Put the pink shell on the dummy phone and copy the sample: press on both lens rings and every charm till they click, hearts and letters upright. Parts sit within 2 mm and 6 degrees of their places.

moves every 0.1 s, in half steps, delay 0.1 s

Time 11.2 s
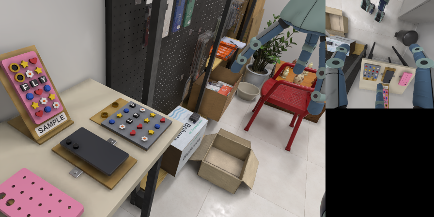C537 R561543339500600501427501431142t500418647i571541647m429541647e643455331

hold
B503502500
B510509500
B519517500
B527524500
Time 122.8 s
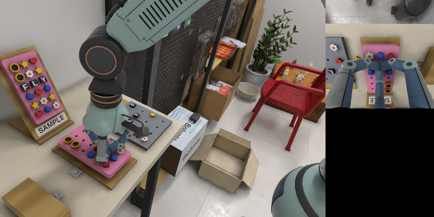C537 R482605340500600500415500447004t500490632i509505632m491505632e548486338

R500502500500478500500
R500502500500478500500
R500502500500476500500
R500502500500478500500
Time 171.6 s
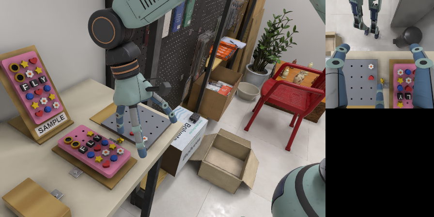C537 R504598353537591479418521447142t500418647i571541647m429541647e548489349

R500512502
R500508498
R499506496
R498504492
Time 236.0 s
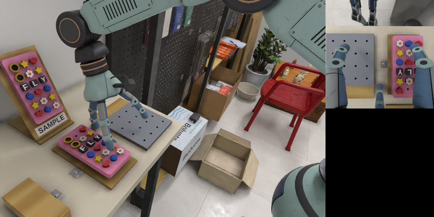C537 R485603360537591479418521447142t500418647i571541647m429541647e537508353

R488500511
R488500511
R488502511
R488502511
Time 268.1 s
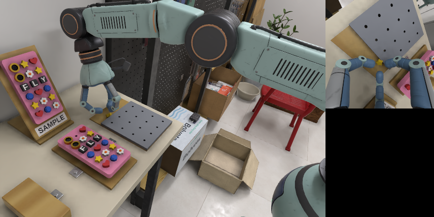C537 R475610383533591476484480403022t500481633i517509633m483509633e532538364

R507516494t500504500i495498500m505497500
R503510497t500504500i495498500
Rt500504500i495498500m505497500
R500502500t500500499i499499499m501499499
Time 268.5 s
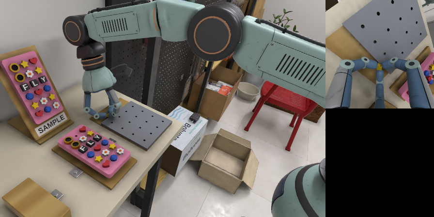C537 R476613382533591476484480403012t500486633i512507633m488507633e533535364

Rt500502498i497498497m504497497
Rt500504497i495497495m506496495
hold
Rt500504498
Ri496498498
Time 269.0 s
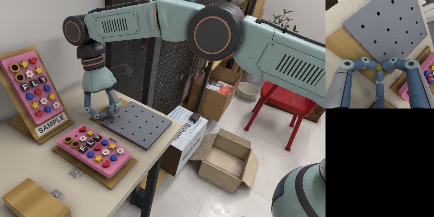C537 R476613382533591476484480403011t500486632i511506632m488507633e533535364

hold
hold
hold
hold
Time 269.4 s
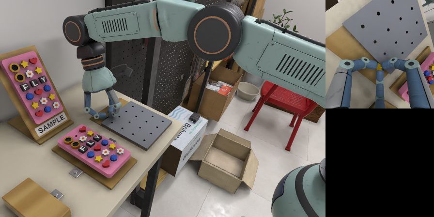C537 R476613382533591476484480403011t500486633i511506632m488507633e533535364

R500498500
R498496500
R498490500
R498488500
R500484500m505495496
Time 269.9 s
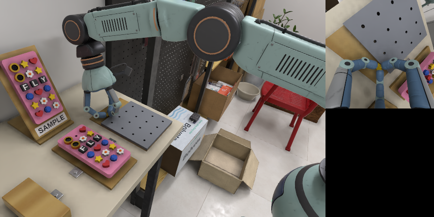C537 R476612382532591476484480403011t500486633i511506632m488508633e533534364

R500486500
R500490500
hold
hold
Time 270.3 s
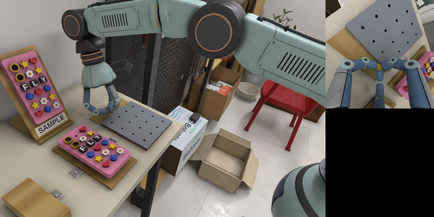C537 R476609382533591476484480403011t500486633i511506632m488507633e533533364

hold
hold
R502500501503500505500t500505496i495498497m507493494
R506498501507500511500
R514494499512500516500
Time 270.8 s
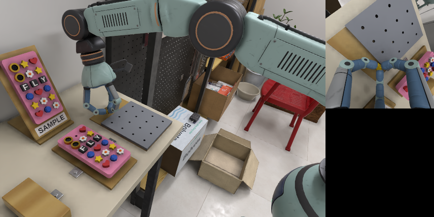C537 R476610382530593477484481403011t500486633i510506632m488507633e534526363

R518494498515500519500
R518494498518500523500
R520494497520500524500
R520494497520500524500
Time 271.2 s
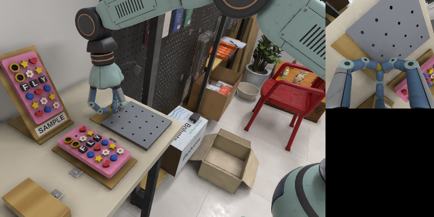C537 R479609382518597486487488402011t500486632i510506632m488507633e539510361

R520496497518500523500
R518500498515500521500
R516500498514500517500
R512498499511502512500
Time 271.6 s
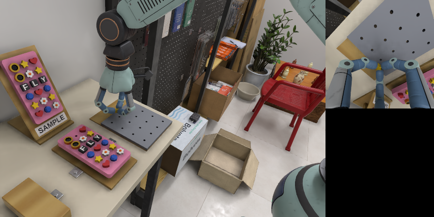C537 R482608382501600499488499401011t500486632i510506632m488507633e547495358

R506498499506500507500i496498498m507492493
hold
hold
hold
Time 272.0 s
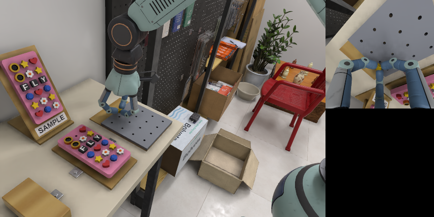C537 R484608382495600504488503401011t500485632i510506632m488507633e550491356

hold
hold
R500508500505502505500
R500516500508502508500
R501516498505500505500i497498498
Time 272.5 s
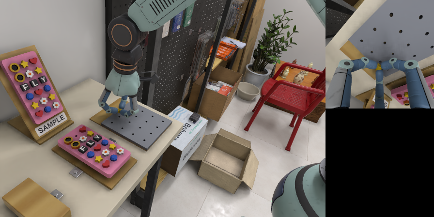C537 R483609382492600506487505401011t500485632i510506632m487507633e550490356

R501512498
R500510500
R500508500
R500506500
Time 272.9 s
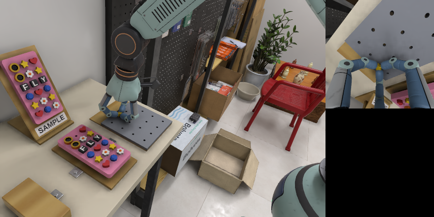C537 R483612382491599508487507401011t500485632i510506632m487507633e549491356

Ri498499499
hold
hold
R500502500
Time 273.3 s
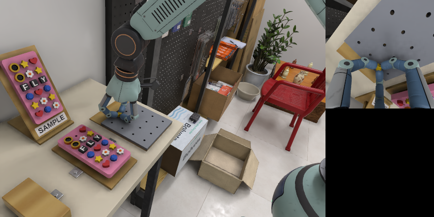C537 R483612382491599508487507401011t500485632i510506632m487507632e549491356

R500500500
hold
R500500498
R500502498
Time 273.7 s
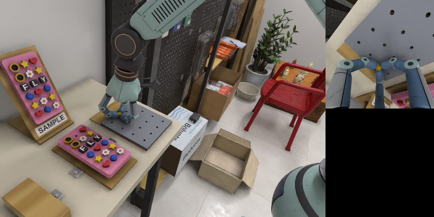C537 R483612381491599508487507401011t500485632i510506632m487507632e549491356

hold
R500504500
hold
hold
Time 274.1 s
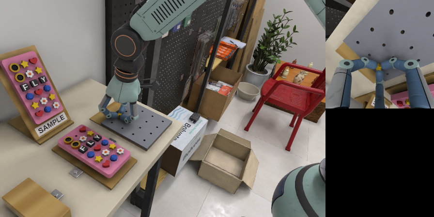C537 R483612381491599508487507401011t500485632i511506632m487507632e549491356

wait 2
Rt500503498i499499499m504496497
R500500500t500500499i499500500m501500500
Rt500498500i502501500m498501500
R500498500t500495500i504502500m496502500
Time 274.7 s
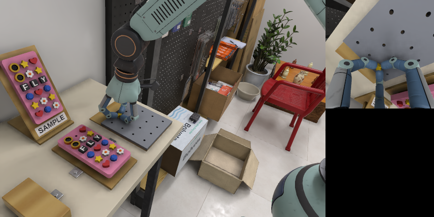C537 R483612381491599508487507401012t500485632i511506632m487507632e549491356

R500494500500504498500t500493501i507505500m494504500
R500488500497510497500t500496500
R499486502492520494500i504503500m497502500
R499486502490530492500m499501500
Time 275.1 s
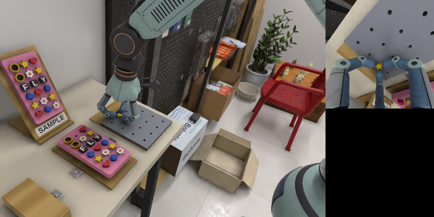C537 R484611381493599507484506401024t500479633i517510632m482510632e549491356

R499492502490530492500
R499498502490524492500
R500502500495514495500
R500500500
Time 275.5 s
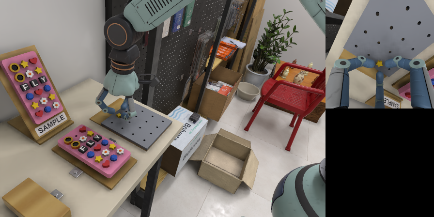C537 R483609382500600500463500407026t500479632i518511632m482511632e548494357

hold
R500500500500500500500
hold
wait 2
R500508500500494500500t500505500i496497500m504498500
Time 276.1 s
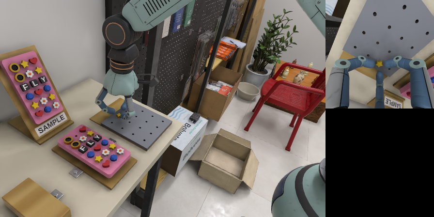C537 R483609381500600500462500407026t500479632i518511632m482511632e548494357

R498516500500488500500
R498514500500490500500i496498500m504498500
Rt500503500i496498500m504497500
Rt500503500i496498500m504497500
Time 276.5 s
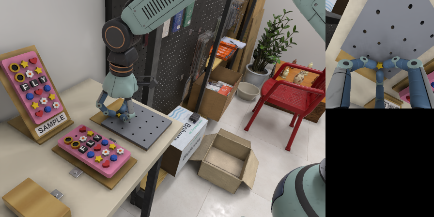C537 R483612381500600500468500405018t500484632i515508632m485509633e547495358

Rt500503500i496498500m504497500
Rt500504500i496497500m504498500
Rt500499500i499500499m501500499
Rt500502498i495497496m505497496
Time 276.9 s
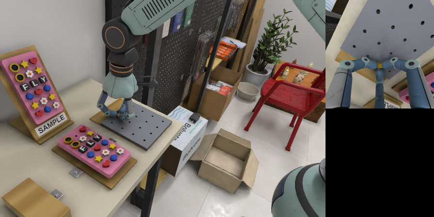C537 R483611381500600500468500405012t500486633i512507634m488507634e547495358

Rt500505496i491495493m509495493
R500498502t500507495i489493491m512494491
R500496502
hold
